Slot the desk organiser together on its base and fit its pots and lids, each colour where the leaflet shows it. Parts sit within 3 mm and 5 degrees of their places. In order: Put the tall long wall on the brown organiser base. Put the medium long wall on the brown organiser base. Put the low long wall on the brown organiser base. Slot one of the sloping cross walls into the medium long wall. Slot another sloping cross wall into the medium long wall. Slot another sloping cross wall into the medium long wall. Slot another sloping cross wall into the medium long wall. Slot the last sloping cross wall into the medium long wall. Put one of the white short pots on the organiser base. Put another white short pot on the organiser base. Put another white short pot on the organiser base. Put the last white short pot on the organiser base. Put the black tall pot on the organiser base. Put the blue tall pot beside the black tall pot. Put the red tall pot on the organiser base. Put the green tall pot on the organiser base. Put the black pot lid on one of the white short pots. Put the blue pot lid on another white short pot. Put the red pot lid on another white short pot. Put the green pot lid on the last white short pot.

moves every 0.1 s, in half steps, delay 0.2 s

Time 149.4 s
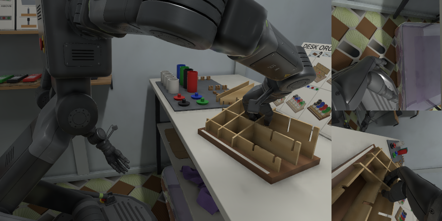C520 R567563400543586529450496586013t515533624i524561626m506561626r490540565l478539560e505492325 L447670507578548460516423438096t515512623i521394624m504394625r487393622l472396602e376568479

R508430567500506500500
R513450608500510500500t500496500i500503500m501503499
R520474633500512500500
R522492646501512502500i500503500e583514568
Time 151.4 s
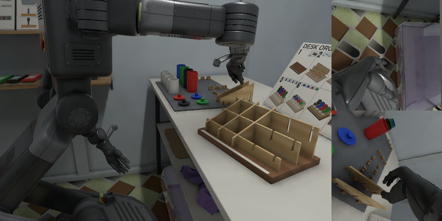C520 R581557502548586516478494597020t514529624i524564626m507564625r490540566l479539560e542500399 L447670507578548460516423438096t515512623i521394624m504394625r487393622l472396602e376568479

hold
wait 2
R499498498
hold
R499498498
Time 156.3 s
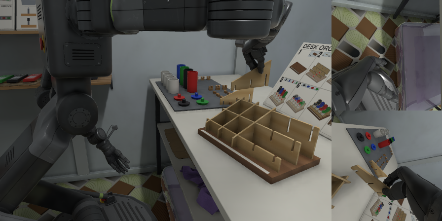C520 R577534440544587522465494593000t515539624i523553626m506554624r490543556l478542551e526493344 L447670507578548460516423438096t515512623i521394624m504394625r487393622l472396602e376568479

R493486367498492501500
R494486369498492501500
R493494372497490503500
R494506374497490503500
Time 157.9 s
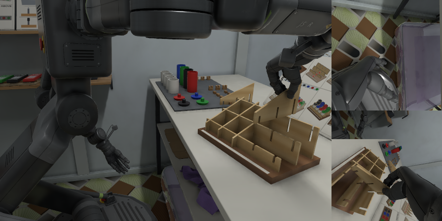C520 R574540386539589526454495589000t514539624i523553626m506554624r490543556l478542551e501491322 L447670507578548460516423438096t515512623i521394624m504394625r487393622l472396602e375568479

R498542501
R499538503
R499524503
hold
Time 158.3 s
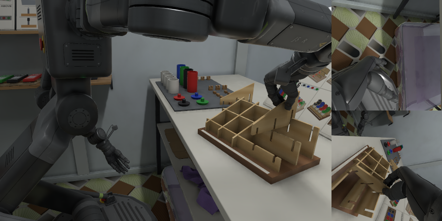C520 R574548386539588526455494589000t514539624i523553626m506554624r490543556l478542551e501491322 L447670507578548460516423438096t515512623i521394624m504394625r487393622l472396602e375568479

hold
hold
R501498502
hold
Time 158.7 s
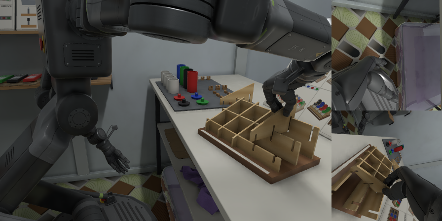C520 R573551386539588526455494589000t514539624i523553626m506554624r490543556l478542551e501491323 L447670507578548460516423438096t515512623i521394624m504394625r487393622l472396602e375568479

R502498504
R502496505
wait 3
R501502502
R501506502
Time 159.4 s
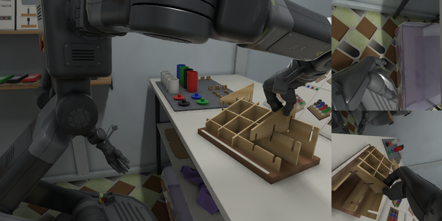C520 R574551386539588526455494589000t514539624i523553626m506554624r490543556l478542551e502492323 L447670507578548460516423438096t515512623i521394624m504394625r487393622l472396602e375568479

R501508502503500501500
R502510504
R502510504
R502510504
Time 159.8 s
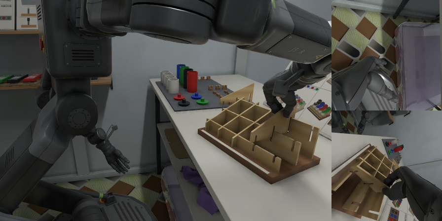C520 R574552386539588527455493589000t514539624i523553626m506554624r490543556l478542551e502492323 L447670507578548460516423438096t515512623i521394624m504394625r487393622l472396602e375568479

R501508502
R499510503
R500510504
R502510504
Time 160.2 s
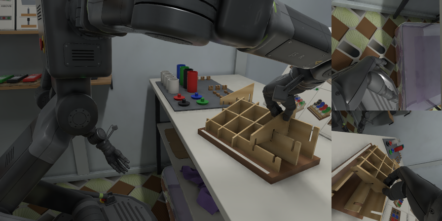C520 R574554386539588527455492589000t514539624i523553626m506554624r490543556l478542551e502492323 L447670507578548460516423438096t515512623i521394624m504394625r487393622l472396602e375568479

R501510502
R501510502
R501508502
R502508504
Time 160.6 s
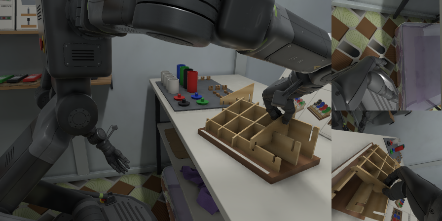C520 R574557387539588527455493589000t514539624i523553626m506554625r490543556l478542551e503492324 L447670507578548460516423438096t515512623i521394624m504394625r487393622l472396602e375568479

R499510503
R501510502
R501508502
R501508502
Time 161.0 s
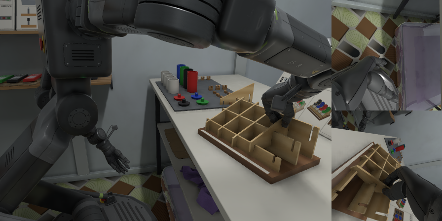C520 R574559387539588527455493589000t514539624i523553626m506554624r490543556l478542551e504492324 L447670507578548460516423438096t515512623i521394624m504394625r487393622l472396602e375568479

R499510503
R499510503
R502510504
R502510504
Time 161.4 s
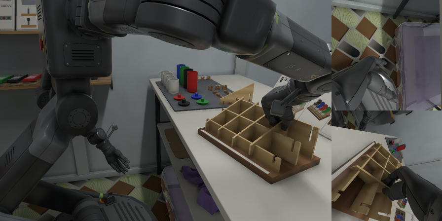C520 R574561387539588527455493589000t514539624i523553626m506554624r490543556l478542551e504492324 L447670507578548460516423438096t515512623i521394624m504394625r487393622l472396602e375568479

hold
R501502502
hold
hold
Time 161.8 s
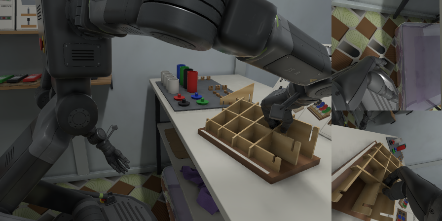C520 R574563387539588527455492589000t514539624i523553626m506554624r490543556l478542551e505493325 L447670507578548460516423438096t515512623i521394624m504394625r487393622l472396602e375568479

Rt501508498i500495499m500497499
Rt501500500i500499500m500499500
Rt500499500i500501500m500501500
Rt500499500i499502500m500502500
Rt500499500i500503500m500503500
Rt500498500i500503500m500503500
Rt500496500i500504500m500503500
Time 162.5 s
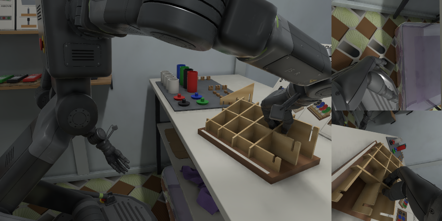C520 R574563387539588527455493589004t514536624i523555626m506556625r490543556l478542551e505493325 L447670507578548460516423438096t515512623i521394624m504394625r487393622l472396602e376568479

Rt500497500i500505500m500503500r500498504l500499503
Rt501498500
Rr500498507l501498506
hold
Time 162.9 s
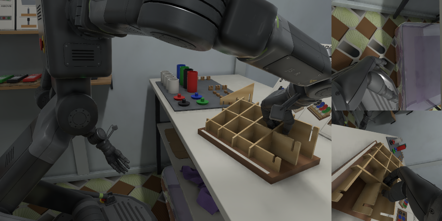C520 R574563387539588527455493589011t514533624i523560626m506559625r490542558l478541552e505493325 L447670507578548460516423438096t515512623i521394624m504394625r487393622l472396602e375568479

Rm500501500r500499504l500500503
Rr500500502l500500502
Rr500500502l500500502
Rr500500502
R499494503
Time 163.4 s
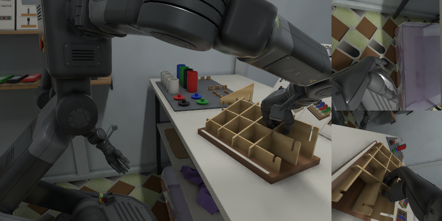C520 R574563387539588527455493589013t515533624i523561626m506561625r490540564l478540558e505493325 L447670507578548460516423438096t515512623i521394624m504394625r487393622l472396602e375568479

R499470503
R501444508
R503428536500502500500
R508430571498504501500t500497500i500502499m500503500
R511454607499506498500i500503499
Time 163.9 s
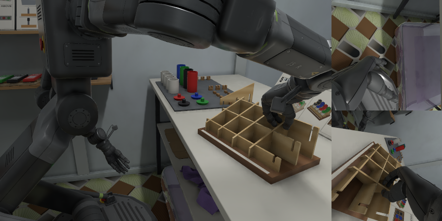C520 R574558387539588527455493589013t515533624i523561626m506561625r490540566l478539559e503492324 L447670507578548460516423438096t515512623i521394624m504394625r487393622l472396602e375568479

R513482626499508498500t500497500
R510498636500510500500
R510500636500510500500e565502552
R510498636501510497500
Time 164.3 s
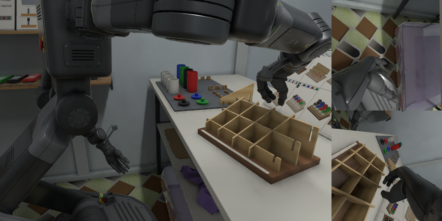C520 R576548406541588525458494591018t515530624i523564625m506564625r490540566l478539559e509493328 L447670507578548460516423438096t515512623i521394624m504394625r487393622l472396602e376568479

R512496635500508496500
R510502636501508497500
R512502635501510497500
R512500635501510497500
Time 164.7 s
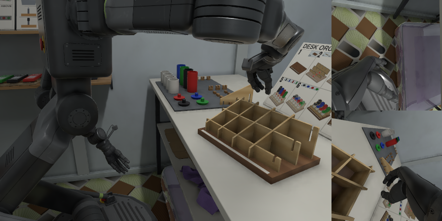C520 R578548433543588522464494593020t515529624i523564625m506564625r490540566l478539559e523494341 L447670507578548460516423438096t515512623i521394624m504394625r487393622l472396602e375568479

R512500635501510497500e556486604
R513500637499510498500e550482616
R512502635499510498500e541484622
R511508631501510497500e531494622
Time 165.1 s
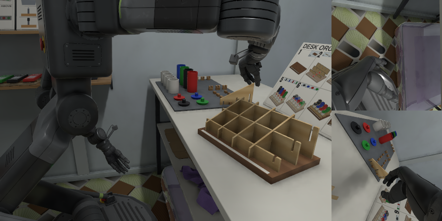C520 R580548460545587520470494595020t515529624i523564625m506564625r490540566l478539559e536493360 L447670507578548460516423438096t515512623i521394624m504394625r487393622l472396602e375568478

R510518620501508497500e520504614
R508538582e511516587
R506554537499502498500
R504542505
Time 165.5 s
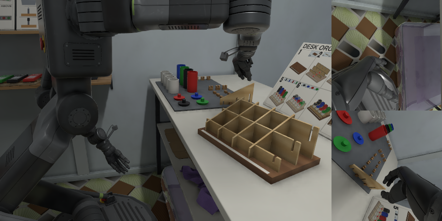C520 R583550487547587517476494597020t515529624i523564625m506564625r490540566l478539559e542491385 L447670507578548460516423438096t515512623i521394624m504394625r487393622l472396602e375568479

hold
hold
hold
R500500500
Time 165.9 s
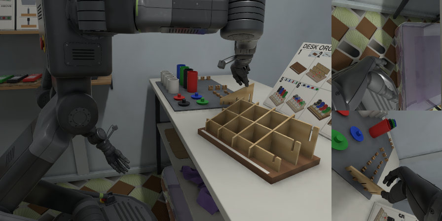C520 R583557491547587516477494597020t515529624i523564625m506564625r490540566l478539559e543495391 L447670507578548460516423438096t515512623i521394624m504394625r487393622l472396602e376568479

hold
hold
R499500498
hold
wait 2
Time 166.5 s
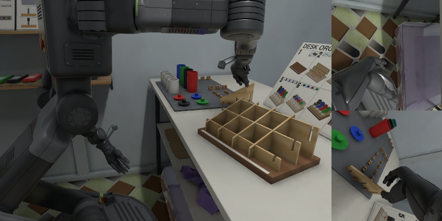C520 R583558491548586516477494597020t515529624i523564625m506564625r490540566l478539559e543495391 L447670507578548460516423438096t515512623i521394624m504394625r487393622l472396602e376568479

R500512500
R500524500
R500532500
R500530500t500504500i500499500m500498500
R498522501t500506500i500496500m500496500
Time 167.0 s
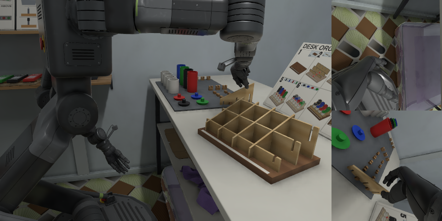C520 R583560491548586516477494597020t515529624i523564625m506564625r490540566l478539559e543496391 L447670507578548460516423438096t515512623i521394624m504394625r487393622l472396602e376568479

R498512501t500506500m500496500
R500504500500502500500t500505500i500496500m500496500
Rt500505500i500496500m500496500
Rt500505500i500496500m500496500
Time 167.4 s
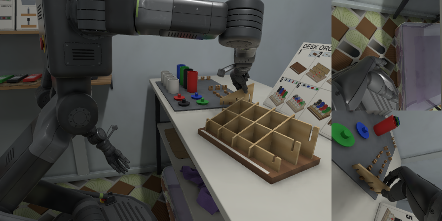C520 R583565491548586516477494597011t515534625i523561625m506561625r490540566l478539559e542499392 L447670507578548460516423438096t515512623i521394624m504394625r487393622l472396602e376568479

Rt500505500i500496500m500496500
Ri500496500m500495500
Rt500500499i500495500m500501500
Rt501508497i500498499m500498498
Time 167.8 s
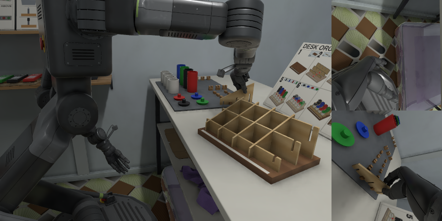C520 R583565491548586516478494597003t515539625i523557625m506557625r490540566l478539559e542499392 L447670507578548460516423438096t515512623i521394624m504394625r487393622l472396602e376568479

Rt502516495i499496498m500495497r500500497l501500498
Rt502521492i498494496m500492496
R498496501t502518493r500500497l501500497
R498484501i498492497m499491496r500500497
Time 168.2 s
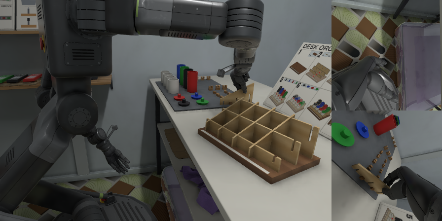C520 R583565491548586516478494597001t515540624i524556625m506556625r490540565l479539559e542499392 L447670507578548460516423438096t515512623i521394624m504394625r487393622l472396602e376568479

R499468503r500500497l500500498
R501460502r500500497l500500498
R498464501
R500476500r500501497l500501498
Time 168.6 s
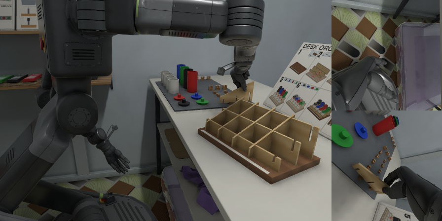C520 R583562491548586516478494597000t515541624i523556625m507556625r490540561l479540556e543497391 L447670507578548460516423438096t515512623i521394624m504394625r487393622l472396602e376568479

R500490500
hold
Rr500501498l500501498
hold
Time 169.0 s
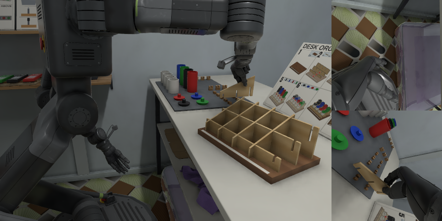C520 R583558491548586516478494597000t515541624i523557625m506556625r490541558l479541553e543495390 L447670507578548460516423438096t515512623i521394624m504394625r487393622l472396602e376568479

R500484500e501488497
R500456500t501516494r499501499e500476491
R500432480500498500500e498466470
R497426444500494500500e492470433
R497438405500492500500e485478404
